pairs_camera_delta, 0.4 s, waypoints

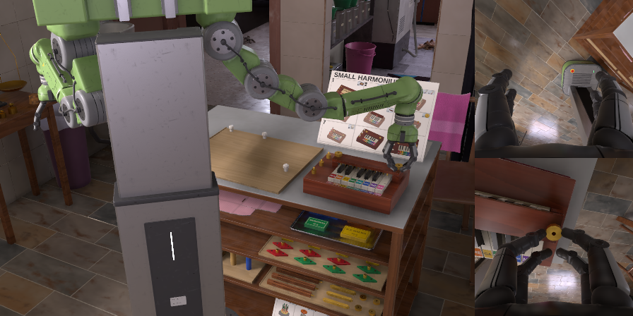R 525 26 1720, 1 92 39, 95 10 -28, 21, tips 18 -18 146, 18 19 147, -18 11 144, -18 -11 144. L -624 -121 1847, 3 89 45, 99 -10 13, 126, tips 18 74 147, 18 -74 147, -18 -74 147, -18 74 147. Base. Camera 1715, -4 -89 -45

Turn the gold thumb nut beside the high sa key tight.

R: position x=+0 y=+0 z=+0 rotation rx=+0.1 ry=+2.7 rz=+1.4 grip=-15 thumb thumb_x=+0 thumb_y=+6 thumb_z=-2 index index_x=-1 index_y=-8 index_z=-3 middle middle_x=+0 middle_y=+0 middle_z=+0 ring ring_x=+0 ring_y=+0 ring_z=+0 | L: position x=+0 y=+0 z=+0 rotation rx=+0.0 ry=+0.0 rz=+0.0 | base forward=+0 left=+1 turn_left=+0.0
